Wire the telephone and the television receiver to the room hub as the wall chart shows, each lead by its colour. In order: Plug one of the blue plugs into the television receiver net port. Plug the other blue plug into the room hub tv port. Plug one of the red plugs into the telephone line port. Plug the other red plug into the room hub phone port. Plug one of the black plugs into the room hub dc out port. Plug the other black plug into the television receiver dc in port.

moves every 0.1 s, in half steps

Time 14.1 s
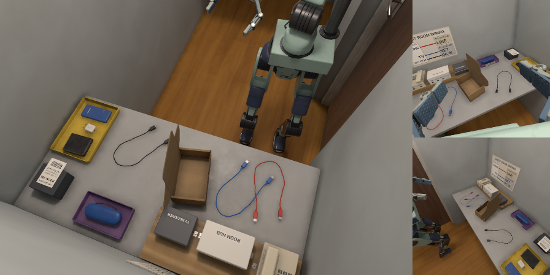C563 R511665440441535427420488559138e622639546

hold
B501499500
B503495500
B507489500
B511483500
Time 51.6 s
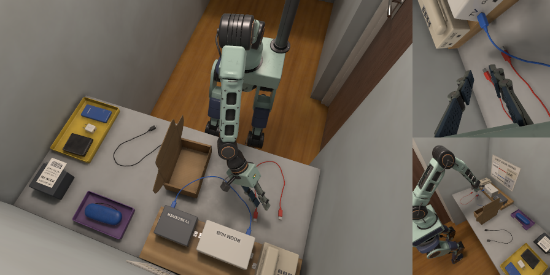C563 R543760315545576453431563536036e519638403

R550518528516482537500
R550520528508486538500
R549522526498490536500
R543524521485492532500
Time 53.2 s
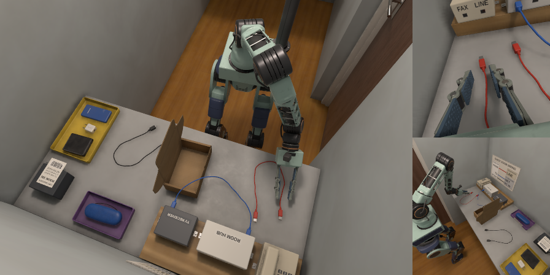C563 R570777328490558419401500513036e542655388

hold
hold
R499504492
R497510481500500502500
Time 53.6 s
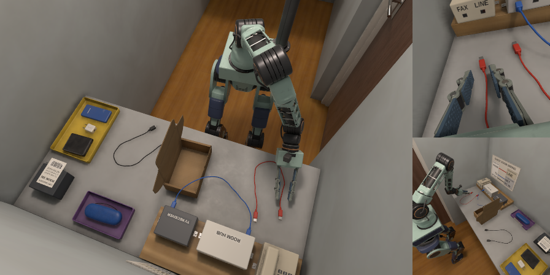C563 R570777327490558419401500513036e542655388

R493518467
R493524456498502500500
R490528458498502500500
R493526465
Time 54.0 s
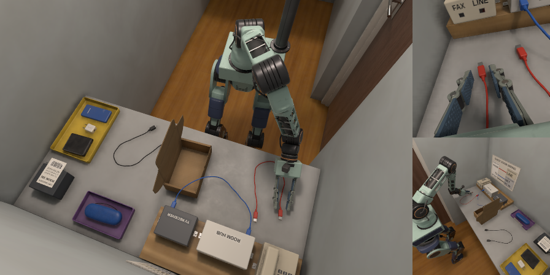C563 R568783318488557418401500514036e542661385

R496520475
R498518486
R497514491
R499510494
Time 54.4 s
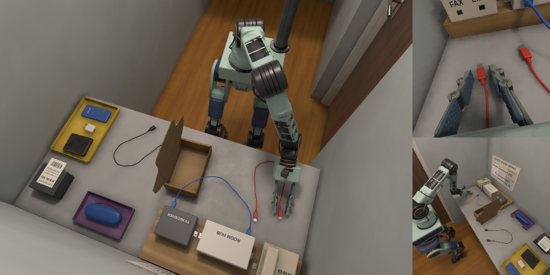C563 R568786315489556418401500514036e541665383

hold
R499510496502500500464
hold
hold
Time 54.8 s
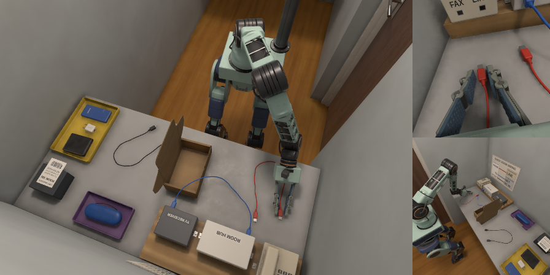C563 R568786315488556418401499514025e542666383

hold
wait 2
R502508502
hold
hold
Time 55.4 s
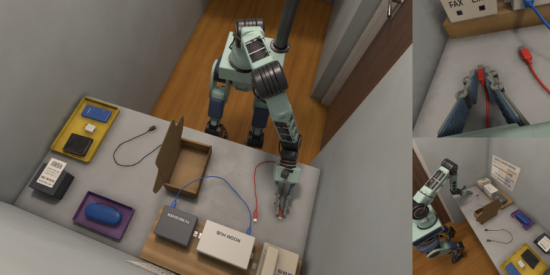C563 R567786314488556418401499514014e541666383

R500490498502502498500
R497472491502506498500
R492448476500512500500
R488438462500516500500
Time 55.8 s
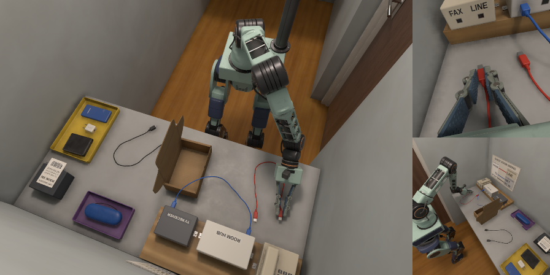C563 R566780312485557419402500518014e541661385

R481448440502518500500
R475464429502516500500
R478478436498512500500
R485486453498510500500
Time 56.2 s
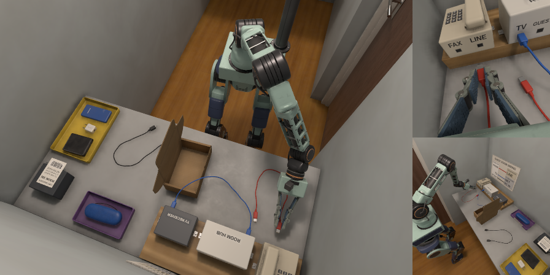C563 R562771298475558422405499530014e542658386

R492494474
hold
hold
hold
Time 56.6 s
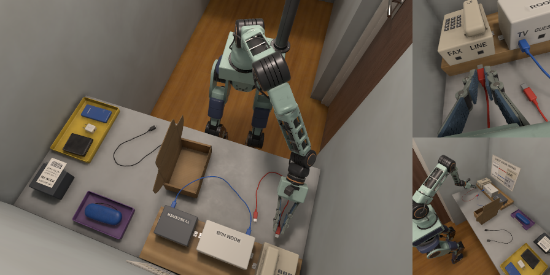C563 R561771295473557423405499532014e542659386

R495498493
R490498486
R484496475500502500500
R481496469
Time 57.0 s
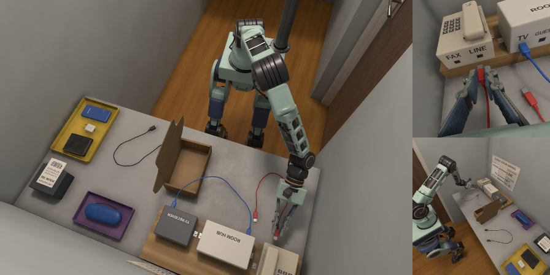C563 R559770293473557423405499533014e541660385

R483496469
R488498474500500502500
R491498478
R491498478
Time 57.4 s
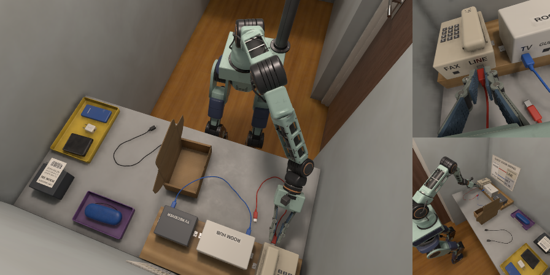C563 R556770287472557423406498533014e540662385

R490500474
R488500472
R487500468
R485500465
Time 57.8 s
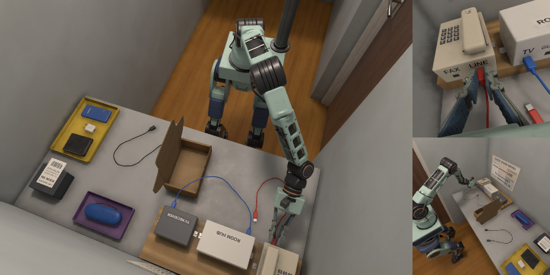C563 R556770285472558424406498534014e540663384

R489500470
hold
hold
R491500478
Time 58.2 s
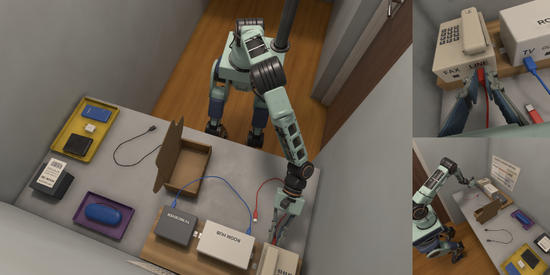C563 R556770285472559424406498533014e540663384

R494500489
R496500497
R499500504e510494504
R499498506e508494503
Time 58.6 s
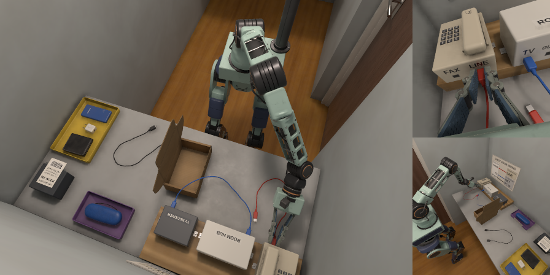C563 R555770285472557423406499533014e540662384

hold
hold
R500498502500500500500
hold
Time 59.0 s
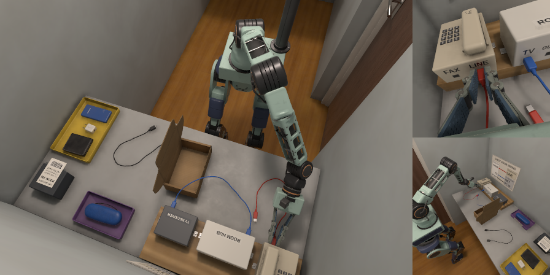C563 R555770285472557423406499533014e540662384

hold
hold
R500500500
hold
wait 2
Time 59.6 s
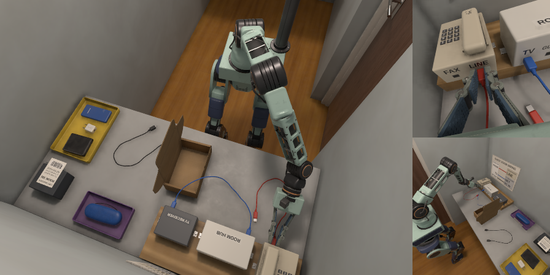C563 R555770285472557423406499533014e540662384

R500500502500500500521
hold
R501500504500502500500
hold
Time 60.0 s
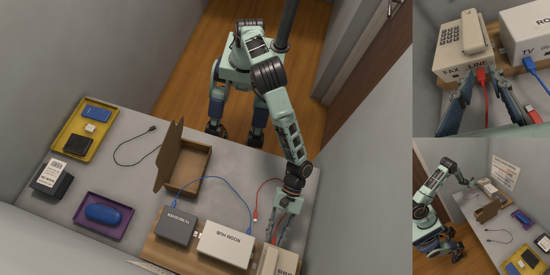C563 R555770285472557423406499533036e541662384

hold
hold
hold
hold
R500490502
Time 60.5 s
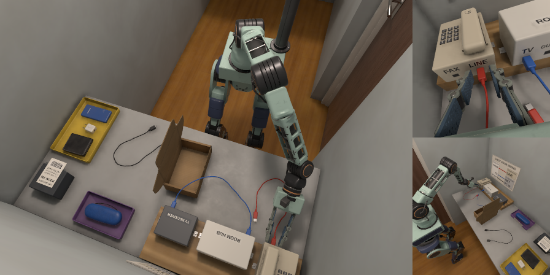C563 R556770285472557423406499534036e541662384

R501478508
R503466535500496500500
R500462563500492500500
R490474588500490500500
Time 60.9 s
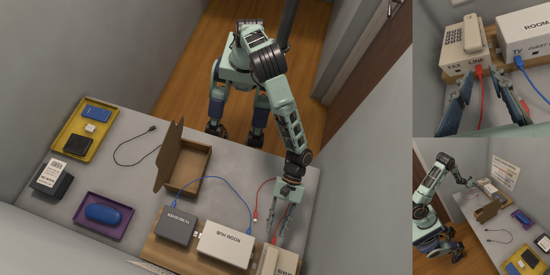C563 R556762295475557422405499530036e539653389

R478492602500490500500
R470512603500488498500
R467526596500486498500
R462544587500488500500
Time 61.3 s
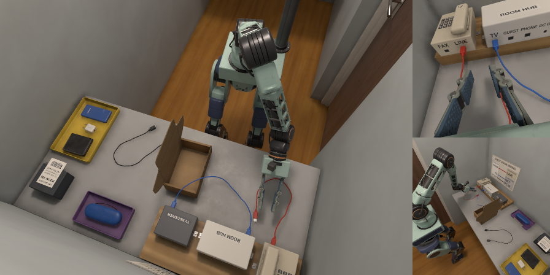C563 R549765317484557420402500520036e531645395

R464552573500488500500e452526486
R472548546500492500500e442538481
R481536527500494500500e446538483
R492520511e469522491
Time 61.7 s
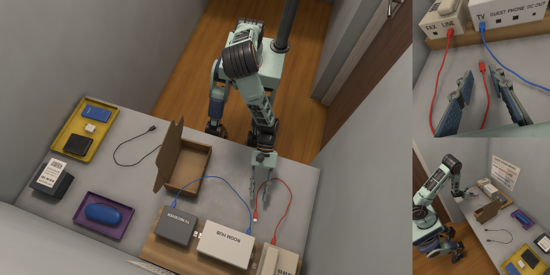C563 R544774326488557419401500514036e520652391

Re490506496
hold
hold
R499506492
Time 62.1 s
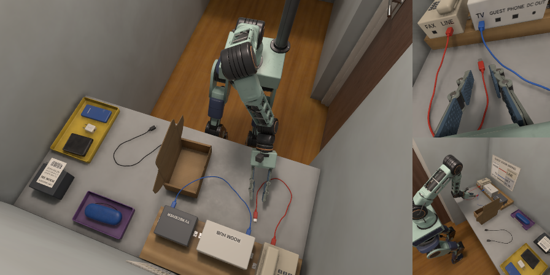C563 R544775326488557419401500514036e519653391

R497512481
R497522469
R496528459
R495532457
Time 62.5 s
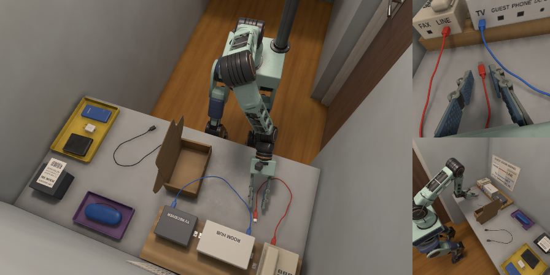C563 R543779320488557419401500514036e518658388

R496530463
R496524473
R499520484
R499514492
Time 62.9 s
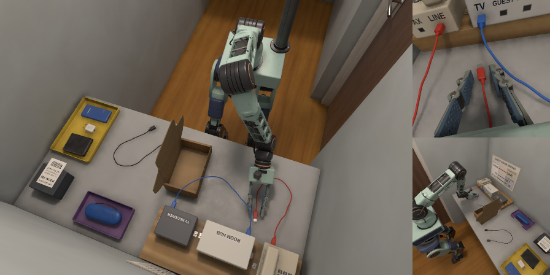C563 R542785314488557419401500514036e518664385

R501510494
hold
hold
hold
R500504498502500498464
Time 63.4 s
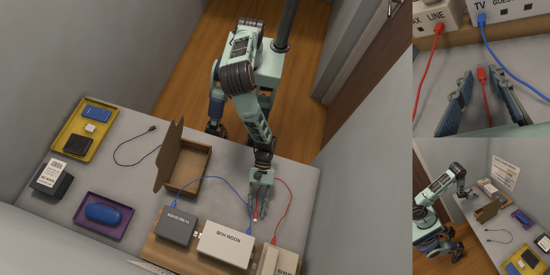C563 R543786313488557419401500514036e518665385

hold
hold
hold
R502504500
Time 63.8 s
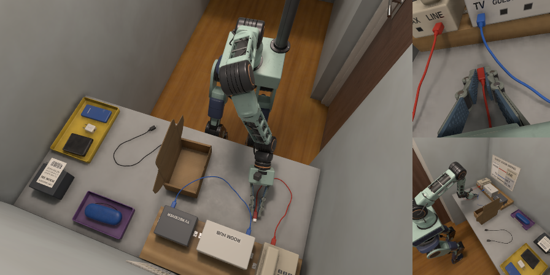C563 R542786313488557419401500515015e518665385

hold
hold
hold
R505492507500500500500
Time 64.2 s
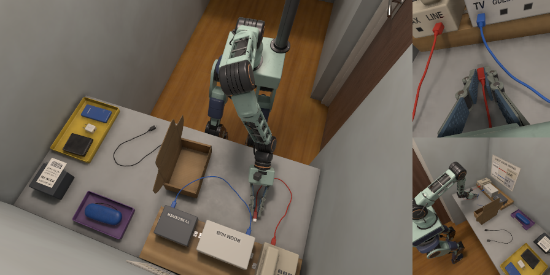C563 R542786313488557419401500515014e518665385

R510478516500502500500
R511452520500506500500
R511434522500510500500
R498424516502512500500
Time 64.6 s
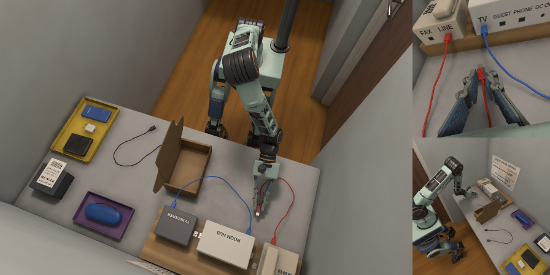C563 R545775317484558420402500519014e520656389

R481424507502512502500e514430543
R454438499500510502500e500442540
R434460494500510500500
R415482487500510500500
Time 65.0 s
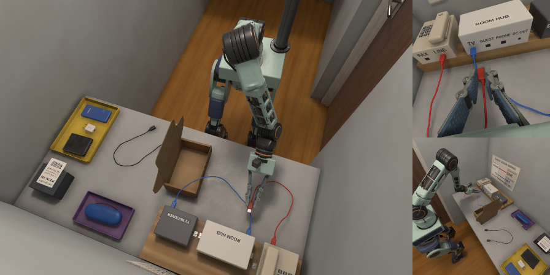C563 R533763317477558422404499527014e520644397

R407498485500510502500
R418512481498508502500
R437524478500506500500
R461526480
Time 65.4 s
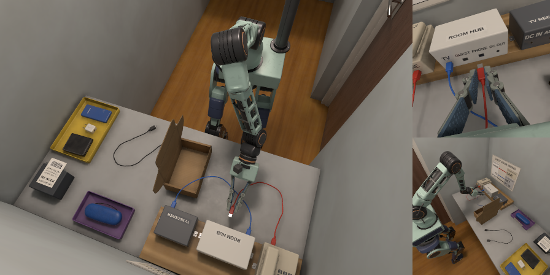C563 R518765313473558423405499532014e512646398

R482524483
R495514491
hold
hold
R497500493
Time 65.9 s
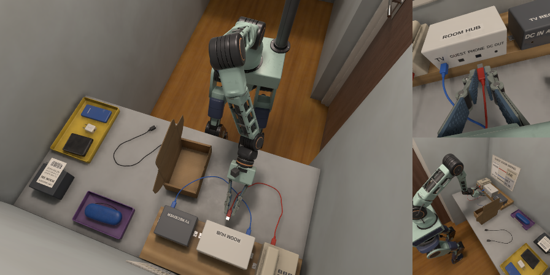C563 R516769311473558423405499533014e510649396

R495502483498502500500
R492506474
R491506468
R491502470
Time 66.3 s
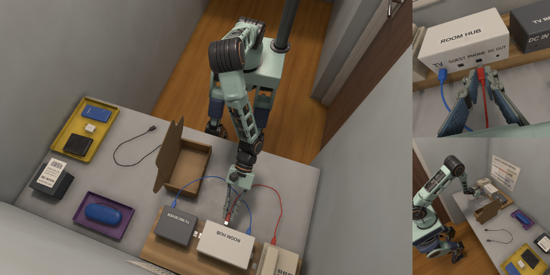C563 R514770306472557423406499534014e510652394

R492500476
R493500479
R491498478498502502500
R492498476
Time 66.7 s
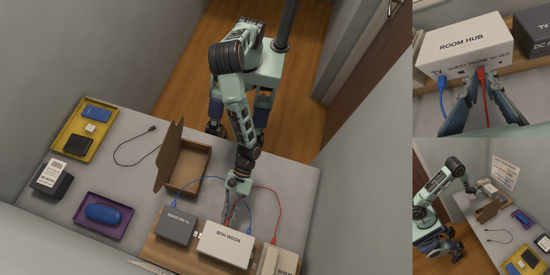C563 R513770302472557423406499533014e510653393

R490498472
R488498472
R489498470
hold
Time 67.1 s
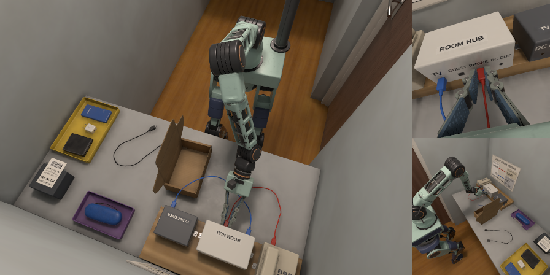C563 R513770301472558423406499534014e510654393

R489500470
hold
hold
R491500478
R494498487
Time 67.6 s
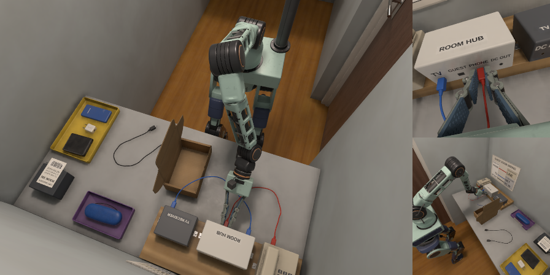C563 R513770301472558423406499534014e510653393

R498498498
R501498504
R501498506
hold
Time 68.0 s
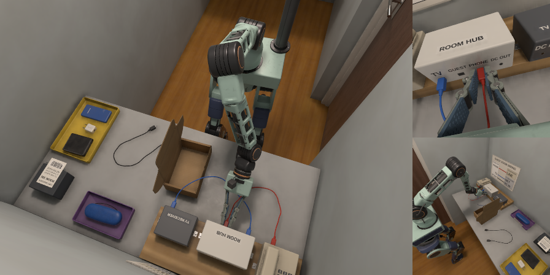C563 R513770301472557423406499534014e510653393

R501498506500500500500
hold
hold
R500498502
hold
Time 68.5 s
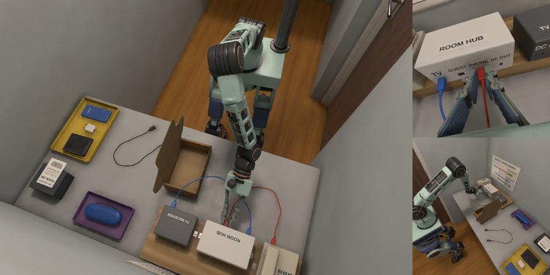C563 R513770301472557423406499533014e509654393

hold
hold
R500500500
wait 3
R500500500500500500521
R500498502
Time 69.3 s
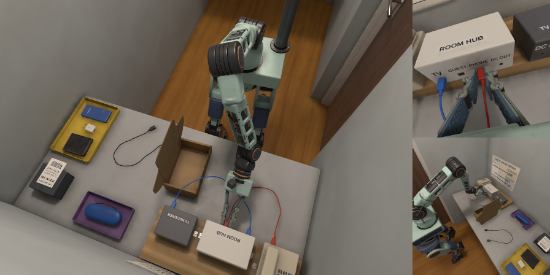C563 R513770301472557423406499534014e509654393

R501498504
hold
hold
hold
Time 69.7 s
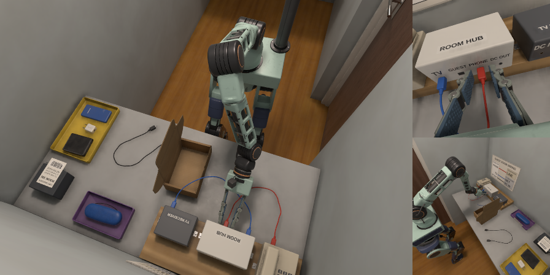C563 R513769301472557423406499534036e509653393

hold
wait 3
R500492502
R499478506
R488452512504494503500
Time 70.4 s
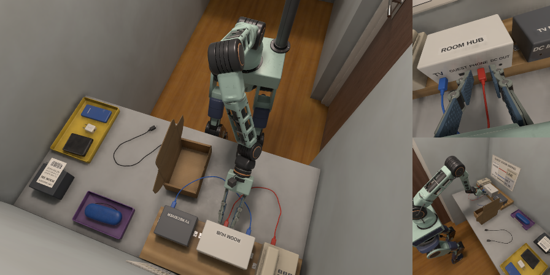C563 R513767302472557423406499534036e510651395

R471430520507486505500
R449412526511476508500
R434400530515468510500
R428396533514466512500
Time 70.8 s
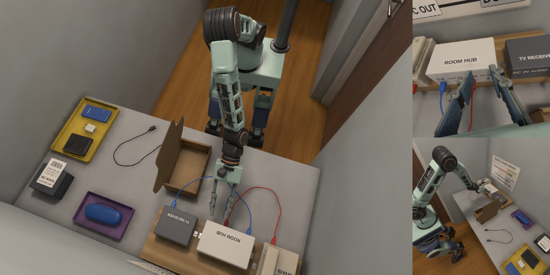C563 R503749307481561423402492517036e506635411

R428396533512466512500
R430402531512466512500
R428404531510468512500
R432412536509468509500
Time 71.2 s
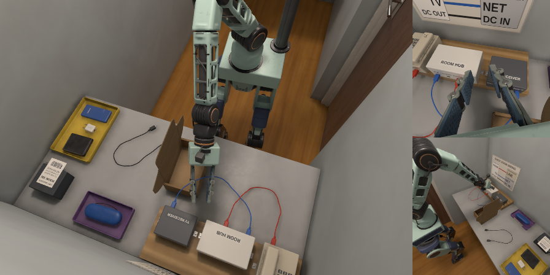C563 R488727314495567426402482491036e498624434

R435422540509466507500
R431430550509462506500
R429438564510458504500
R427450578510456502500
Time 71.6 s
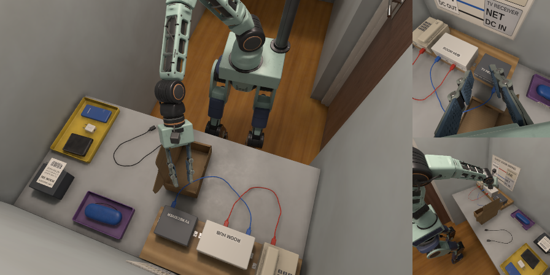C563 R473712326511573433409479463036e484627453

R427464590512454498500
R426474600513452496500
R425480606511450494500
R429484606511450494500
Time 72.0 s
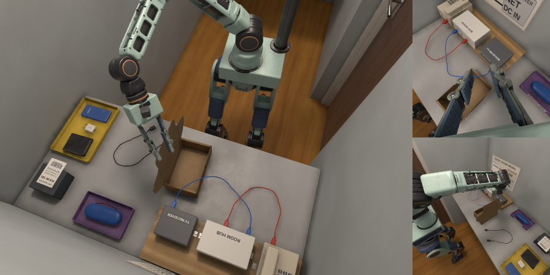C563 R458705347533578448428485432036e471636463

R427488606509450491500
R431496603507450491500
R436508595507452493500
R442522586507452495500
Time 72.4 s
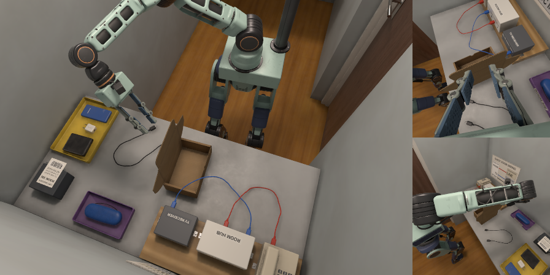C563 R444703367551579466453492412036e461649461

R448542573505454497500
R456564560504456501500e468568460
R464582547503458507500e473560465
R470598538503458509500e481554469
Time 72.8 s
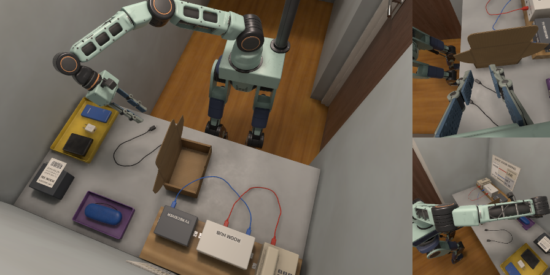C563 R432716385559580489489495401036e454662454

R473606530503460509500e485550469
R473610528503460509500e486552472
R473612530501460508500
R473608530501460506500
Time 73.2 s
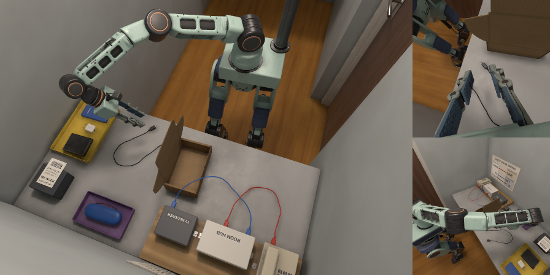C563 R426739392555583507519496402036e451673448

R473608532503458505500
R475604530503460505500
R475600530504462503500
R480580525504470503500
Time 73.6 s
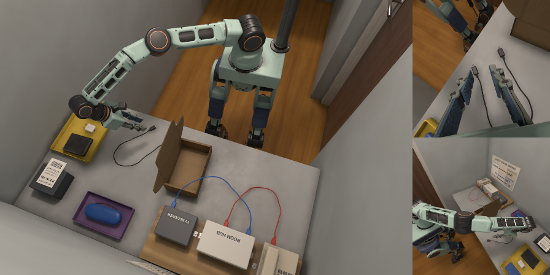C563 R420762399549584525548498412036e450686441

R485556516502478502500e500534490
R490530511502488502500
hold
R500502500
